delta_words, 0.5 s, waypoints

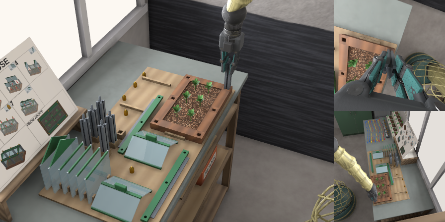R 233 1046 1489, 0 100 0, 90 0 -43, 21. Camera 1188, 0 65 76, 100 1 0

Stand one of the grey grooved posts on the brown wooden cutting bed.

R down 1 tipaway 0 open 15
